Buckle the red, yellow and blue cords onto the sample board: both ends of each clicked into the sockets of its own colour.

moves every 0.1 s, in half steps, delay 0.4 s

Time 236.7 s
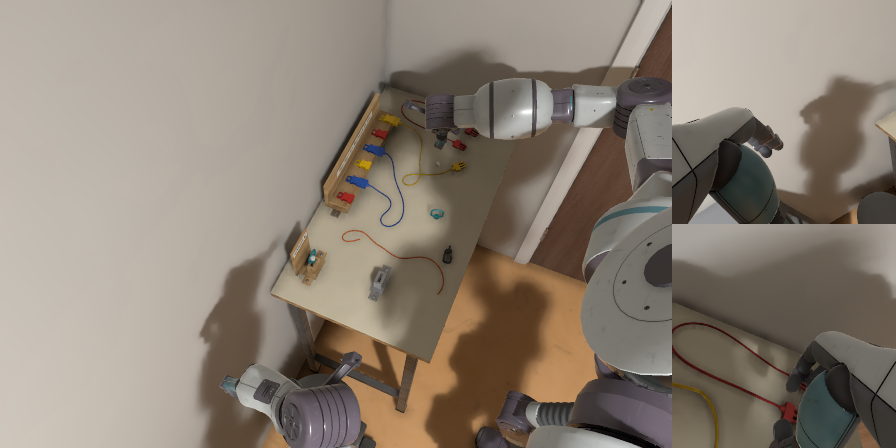C560 R571830506499600500565500576023t523528633i525588635m509554592e661750458 L466753303501600499590499457119t521514652i530370654m506370654e490756192

hold
hold
R494508506500496500500
R489516512500490500500t500502500i500498500
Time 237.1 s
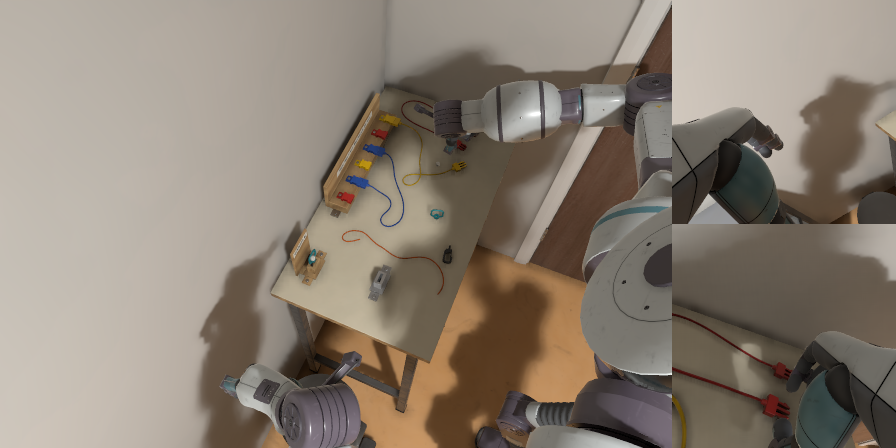C560 R579833502500600500572500570022t524528633i525588635m509554593e665747458 L466753303501600499590499457119t521514652i530370654m506370654e490756192

R490522514500488500500t500505500i501495500
R492526510500490500500
R496524505i501495500
R498518501i500495500
Rt500501500i499500500
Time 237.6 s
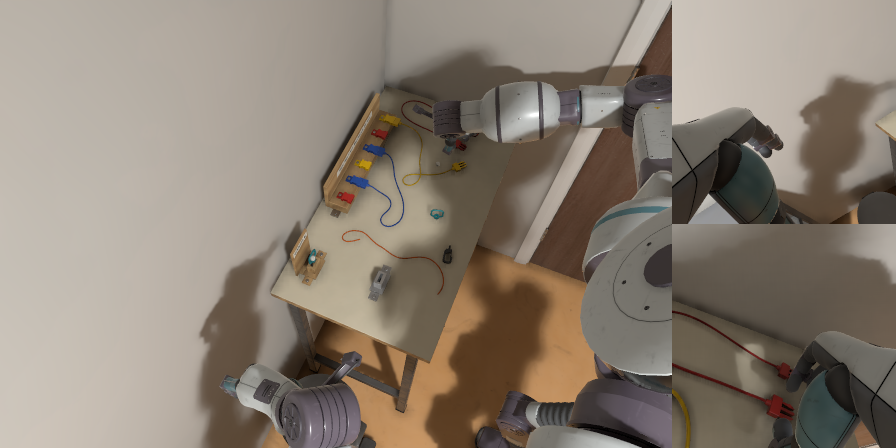C560 R577835504500600500569500572022t524529634i525588635m509554593e665748457 L466753302501600499590499457119t521514652i530370654m506370654e490756192

R500504500t500502500i500501500
Rt500503500i500502500
Rt500504500
Rt500504500
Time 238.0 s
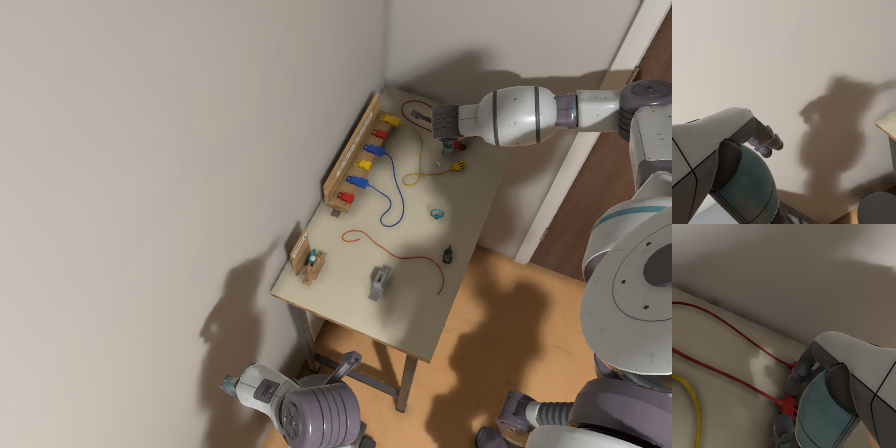C560 R576840505500600500566500575014t524533634i526581635m509554593e664751457 L466753303501600499590499457119t521514652i530370654m506370654e490756192

hold
Rt500497500
Rt500500498i500496498m500500499
Rt500504497i501492497m500500496
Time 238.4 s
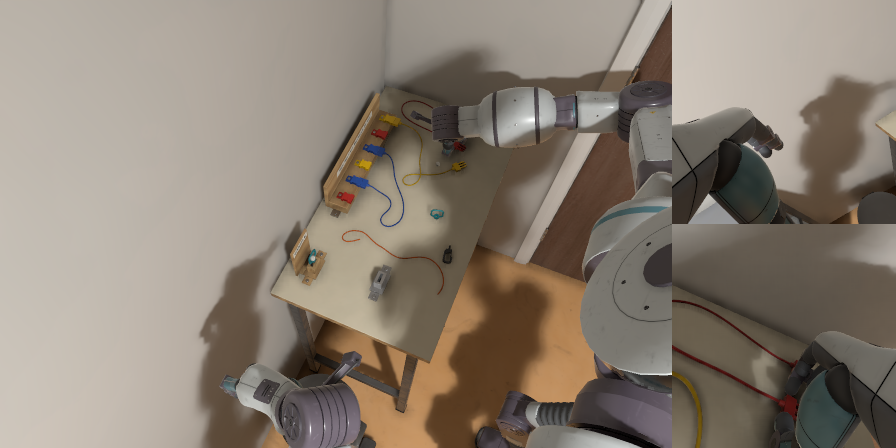C560 R576840505500600500566500575012t524536634i526582635m509554593e664751457 L466753303501600499590499457119t521514652i530370654m506370654e490756192

R500498500t501509496i502490496
R500484500m500500496
R500468500500498500500m500500496
R493450500500488500500m500500496
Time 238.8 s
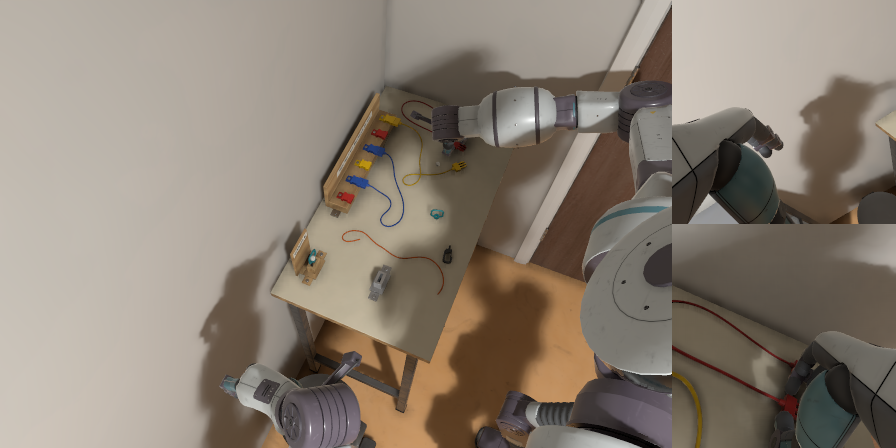C560 R576840505500600500566500575011t524536633i526582635m509554593e664751457 L466753303501600499590499457119t521514652i530370654m506370654e490756192

R486442497500476500500t501508497m500500496
R479456497500456500500i501492497m500500496
R472478497500438500500
R469494496498426501500m500500496
